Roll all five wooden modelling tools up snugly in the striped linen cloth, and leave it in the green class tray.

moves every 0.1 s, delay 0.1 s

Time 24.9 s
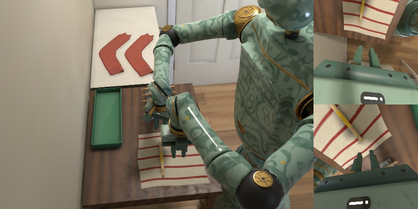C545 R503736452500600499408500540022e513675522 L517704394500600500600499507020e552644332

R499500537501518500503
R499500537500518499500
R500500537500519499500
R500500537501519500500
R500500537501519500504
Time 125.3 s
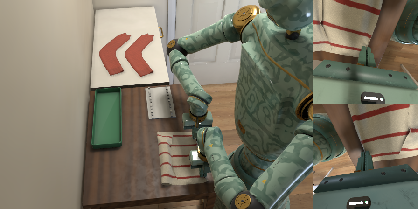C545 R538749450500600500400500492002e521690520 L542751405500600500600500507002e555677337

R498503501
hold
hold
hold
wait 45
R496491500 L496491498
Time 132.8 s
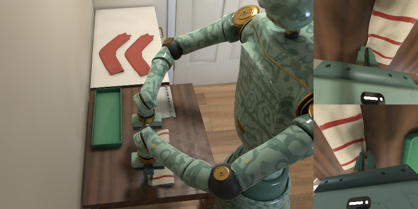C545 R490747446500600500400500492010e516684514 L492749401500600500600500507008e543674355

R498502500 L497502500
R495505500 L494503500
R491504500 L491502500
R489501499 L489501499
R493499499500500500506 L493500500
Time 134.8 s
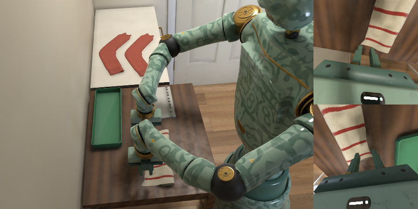C545 R491736440500600500400500493036e513679510 L491735396499600500600501507022e544666348

R531499469500500499508 L518480472500500499500
R527500474 L515484477
R522499480 L512487482
R512499489 L507493490
L502497497500500499503
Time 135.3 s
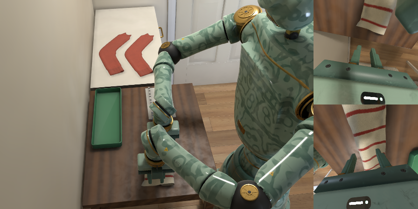C545 R506736426500600500400500493058e512679498 L500725383499600500600501507027e552660334

hold
hold
R501500500 L501500500
hold
hold
hold
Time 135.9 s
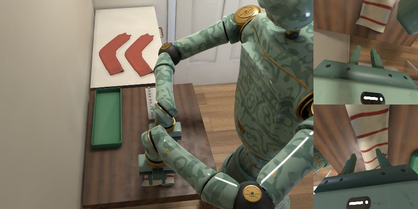C545 R507736425500600500400500493058e512679498 L500725382500600500600500507030e552659333

R501509500500500500497
R501518500500500500496
R500522501
R500520501500500501497
R501517500
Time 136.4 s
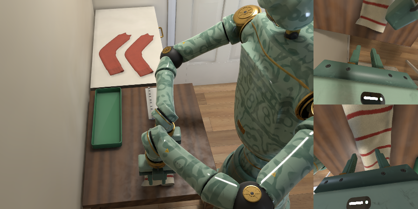C545 R507744425501600500400501493051e514683497 L500725382500600500600500507030e552659333

R501513500
R501507501
R500502501
hold
R500500500500500500497
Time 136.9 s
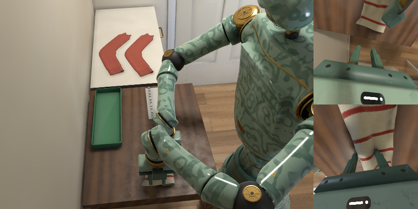C545 R507748425500600500400500493051e516686497 L500725382500600500600500507030e552659333

R500500500500500500496
hold
R501499500500500500497
hold
hold
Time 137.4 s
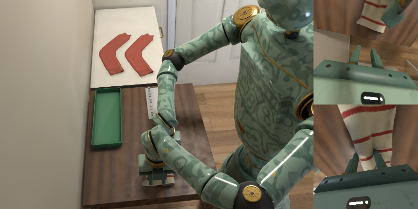C545 R507748425500600500400500493044e516686497 L500725382500600500600500507030e552659333

R500500500500500500497
hold
R501500500500500500497
hold
hold
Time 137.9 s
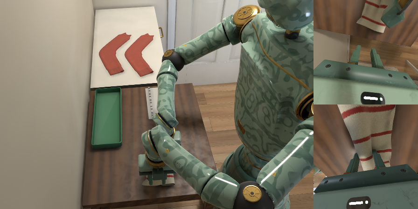C545 R507748425500600500400500493039e516686497 L500725382500600500600500507030e552659333

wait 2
R500501500
R500502500
hold
R500503501
R500504501
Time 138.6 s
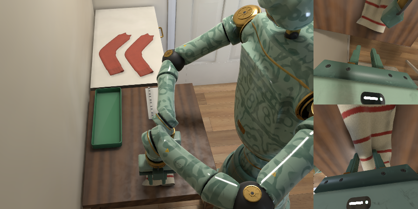C545 R507748425500600500400500493039e516686497 L500725382500600500600500507030e552659333

R500504501
R500505500
hold
R501504501500500500500
hold
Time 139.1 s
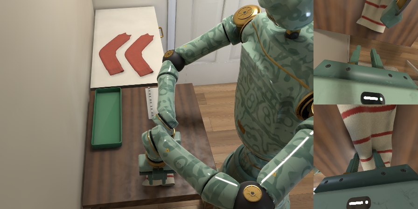C545 R507749425500600500400500493040e516687497 L500724382500600500600500507030e552659333

hold
R500504501500500500497
hold
hold
hold
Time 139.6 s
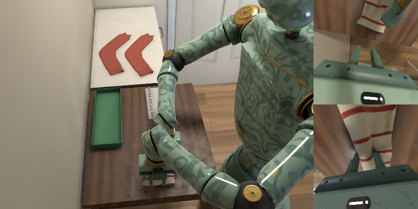C545 R507749425500600500400500492039e516687497 L500724382500600500600500507030e552659333

R501502501
R501499501
R500498501
R500497500
R501495500
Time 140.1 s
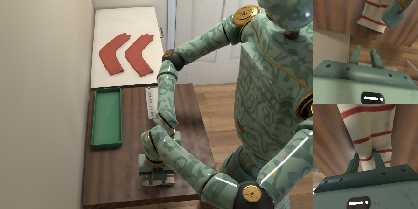C545 R507749425500600500400500492039e516686497 L500725382500600500600500507030e552659333

R501495500
R500497500
hold
R500499500
hold
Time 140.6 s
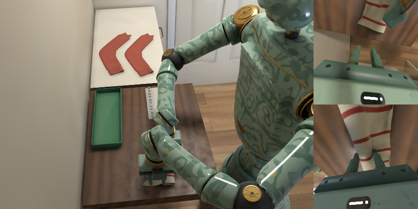C545 R507747425500600500400500492039e516686497 L500725382500600500600500507030e552659333

hold
hold
hold
hold
hold
hold
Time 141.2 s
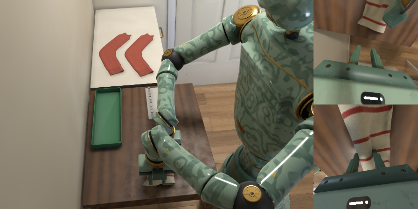C545 R507747425500600500400500492039e516686497 L500725382500600500600500507030e552659333

R501499500500500500497
hold
R500500500500500500497
hold
R500500501500500500497
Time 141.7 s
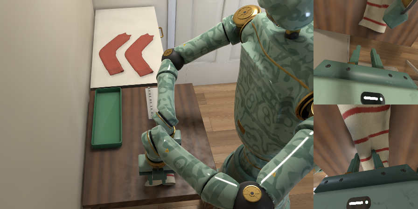C545 R507747425500600500400500492034e515685497 L500725382500600500600500507030e552659333

Re502504500
R501501500500500500497
R501501500
hold
R501501500500500500497
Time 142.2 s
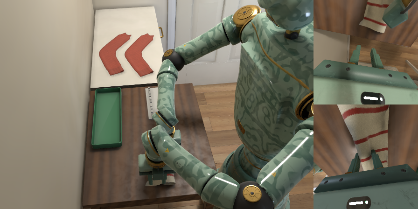C545 R507747425500600500400500492032e516686497 L500725382500600500600500507030e552659333

hold
hold
hold
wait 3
R501500500500500500511
R501500500500500500526
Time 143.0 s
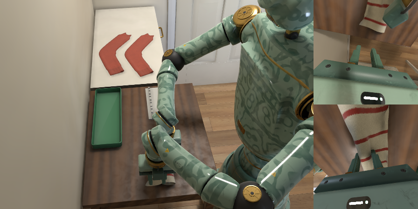C545 R507747425500600500400500492032e516686497 L500725382500600500600500507030e552659333

hold
hold
R500501500
R500504500
R500506500
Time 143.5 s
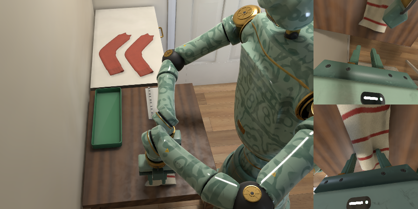C545 R507747425500600500400500492058e516686497 L500725382500600500600500507030e552659333

R501506500
R501504501
R500503501
hold
hold
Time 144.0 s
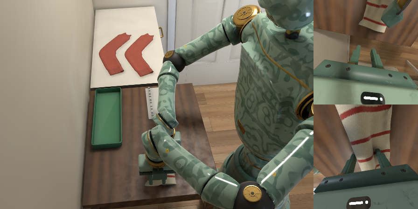C545 R507749425500600500400500492058e517688497 L500724382500600500600500507030e552659333

hold
R501502501500500499495
hold
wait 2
R501502500501500499494
hold
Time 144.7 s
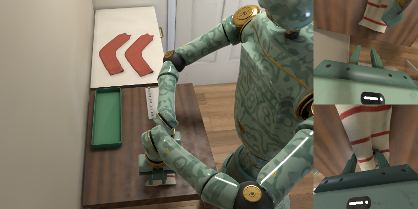C545 R507749425500600499400499492053e517688497 L500725382500600500600500507030e552659333

R502502501
hold
R502502501500500500495
hold
R502502501500500499500
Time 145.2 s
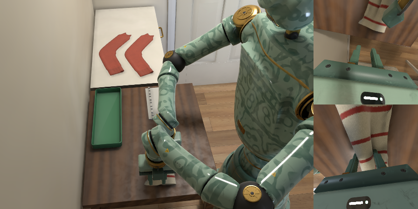C545 R507749425499600500400499492042e517688497 L500725382500600500600500507030e552659333

hold
hold
R501502500
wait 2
R501502501500500499497
hold
R501502501500500499497
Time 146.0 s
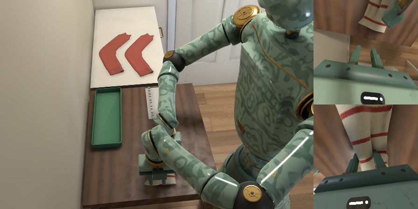C545 R507749425499600500400499492040e517688497 L500725382500600500600500507030e552659333

hold
hold
hold
R501502500501500500497
hold
R501502501500500499500
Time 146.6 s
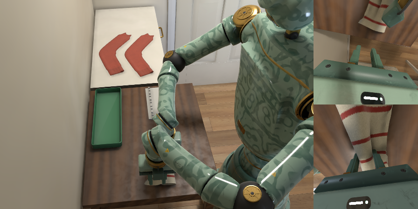C545 R507749425499600500400499492038e517688497 L500725382500600500600500507030e552659333

hold
hold
R501500501
R501498501
R501497500
R501495500
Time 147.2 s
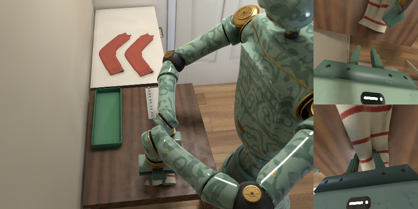C545 R507749425500600500400500492038e517688497 L500725382500600500600500507030e552659333

R501495500
R500495500
hold
hold
hold
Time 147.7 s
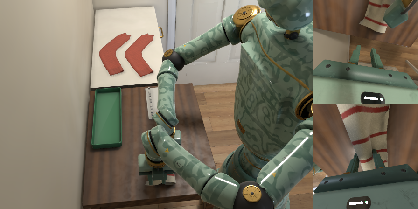C545 R507747425500600500400500492038e516686497 L500725382500600500600500507030e552659333

R500497501
R498488504
R496478507
R494472510500500500497
R493472514
R488476521500500500497
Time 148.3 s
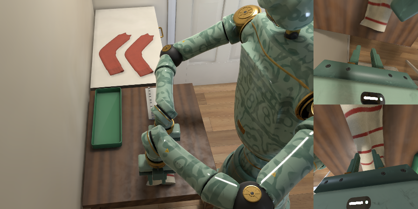C545 R506739428500600500400500492034e513682501 L500725382500600500600500507030e552659333

R486482525500500500497
R491490516501500500497
R498497504501500499497
R500500499500500500497
R501500500500500500497
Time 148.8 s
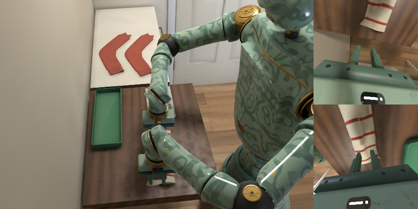C545 R501731436500600500400500492027e511676508 L500725382500600500600500507030e552659333

R501500501500500500497
R500499500500500500497
R500499499500500500497
R500500500500500500497
R501500500500500500497
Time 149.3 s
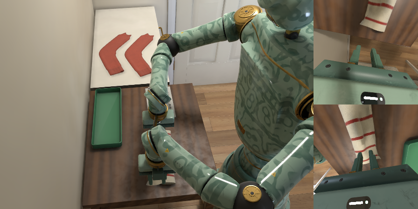C545 R501731436500600500400500492019e511676508 L500725382500600500600500507030e552659333

R501499500500500500497
R501499500500500500497
R500500500500500500497
R500500500500500500497
R501499500500500500497
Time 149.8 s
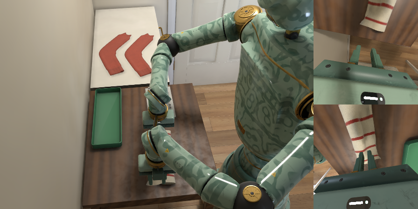C545 R501731436500600500400500492012e511676508 L500725382500600500600500507030e552659333

hold
R500500501500500501497
hold
R503503496500500500527
R508508487
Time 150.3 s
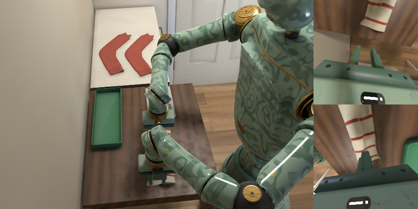C545 R501732436499600500400499492000e511676508 L500725382500600500600500507030e552659333

R513515480500500500540
R516523477500500500537
R513527481
R507528491
R502524498
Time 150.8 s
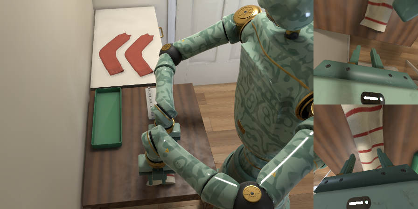C545 R507741426500600500400500492064e514682499 L500725382500600500600500507030e552659333

R500518500
R501511500
hold
R501502501
hold
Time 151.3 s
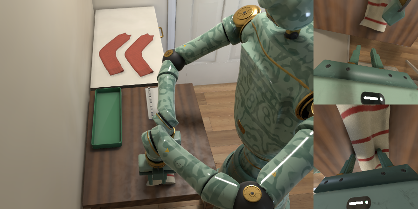C545 R507749426500600500400500492064e516687498 L500724382500600500600500507030e552659333

hold
R501502501500500499495
hold
hold
hold
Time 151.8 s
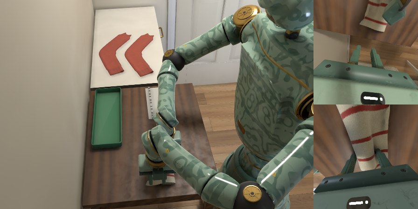C545 R507749426499600500400499492059e516687498 L500725382500600500600500507030e552659333

R501502500500500499495
hold
hold
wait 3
R501502501500500499497
R501502501500500499490
